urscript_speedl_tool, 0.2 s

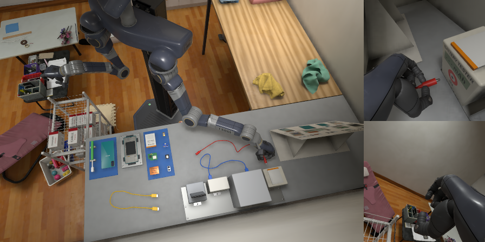R -767 970 698, -50 86 3, -86 -50 6, 17, tips 17 25 106, 17 69 108, 7 43 74, -10 40 66, -21 39 60. L 439 1110 270, 6 89 -45, -99 0 -15, 1, tips 18 -35 106, 19 -56 108, 6 -45 63, -10 -43 56, -22 -42 51. Base. Camera 1157, -1 91 41, 100 1 0

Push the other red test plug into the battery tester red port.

speedl(in_tool([0.002, 0.000, 0.001, 0.00, 0.00, 0.00]), a=5) # right
rq_move(209) # right
set_thumb([0.000, 0.000, 0.000]) # right
set_index([0.000, 0.000, 0.000]) # right
set_middle([0.000, 0.000, 0.000]) # right
set_ring([0.000, 0.000, 0.000]) # right
set_little([0.000, 0.000, 0.000]) # right
speedl(in_tool([0.011, -0.003, 0.022, 0.02, 0.01, -0.02]), a=5) # left
rq_move(255) # left
set_thumb([-0.005, 0.019, 0.015]) # left
set_index([-0.005, -0.015, 0.015]) # left
set_middle([0.000, 0.000, 0.000]) # left
set_ring([0.000, 0.000, 0.000]) # left
set_little([0.000, 0.000, 0.000]) # left
set_base([0.000, 0.000, 0.00])
